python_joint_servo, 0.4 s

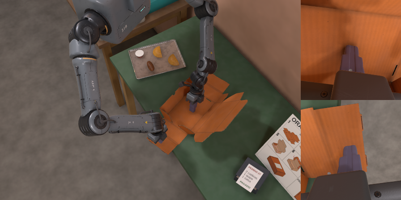R joints 53 47 -102 97 -47 -26 136, 354 -234 47, 4 8 -100, -10 -99 -8, 0. L joints 41 23 -87 77 -42 -25 115, 391 24 16, 6 -32 -95, -15 -94 31, 0. Torso joints 586. Base. Camera 823 -812 1618, -35 40 -85, 82 57 -7
right.servo_j([0.928, 0.823, -1.782, 1.689, -0.812, -0.462, 2.369])
right.gripper.move(0.000)
left.servo_j([0.724, 0.404, -1.526, 1.349, -0.733, -0.438, 2.011])
left.gripper.move(0.000)
torso.move(0.586)
base.move(0.000, 0.000, 0.000)

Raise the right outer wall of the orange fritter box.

right.servo_j([0.934, 0.847, -1.800, 1.664, -0.866, -0.464, 2.364])
right.gripper.move(0.002)
left.servo_j([0.712, 0.399, -1.536, 1.332, -0.711, -0.435, 1.996])
